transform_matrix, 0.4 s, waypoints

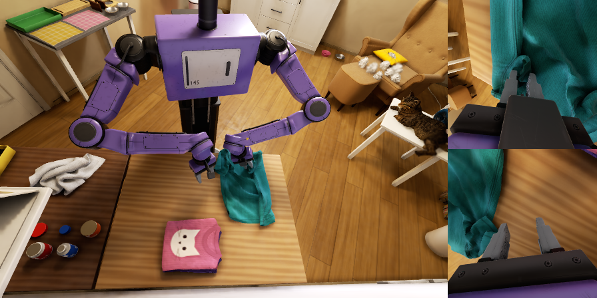R 368 -67 104, 11 8 -99, 37 -93 -3, 48. L 320 163 35, 10 46 -88, -21 -86 -47, 20. Base. Camera 743 -157 883, -52 22 -82, 25 96 10
right matrix: 0.922 0.369 0.112 0.368 0.363 -0.929 0.076 -0.067 0.133 -0.030 -0.991 0.104; gripper: 0.048
left matrix: 0.973 -0.205 0.103 0.320 -0.229 -0.856 0.463 0.163 -0.007 -0.474 -0.881 0.035; gripper: 0.020
base: 0.000 0.000 0.000

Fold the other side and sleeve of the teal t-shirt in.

right matrix: 0.969 0.236 0.077 0.393 0.233 -0.971 0.053 -0.070 0.087 -0.034 -0.996 0.107
left matrix: 0.973 -0.205 0.102 0.317 -0.229 -0.859 0.458 0.152 -0.006 -0.470 -0.883 0.061; gripper: 0.024
